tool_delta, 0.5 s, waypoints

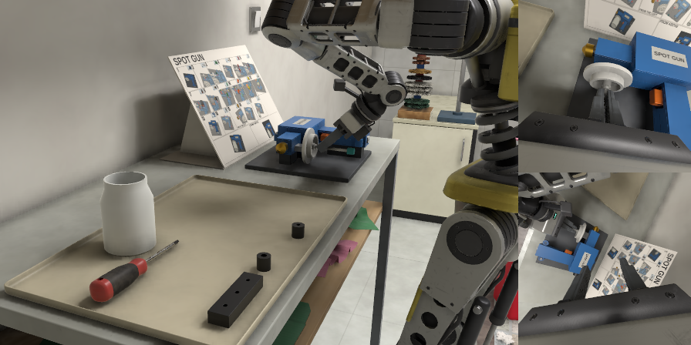R 133 57 1279, -40 90 -16, -86 -43 -28, 54. L 157 326 1204, -64 71 29, 40 -1 92, 5. Base. Camera 391, 0 31 95, 100 -1 0

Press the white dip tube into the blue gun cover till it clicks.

R500500501 L504500511500501500495 B500500500
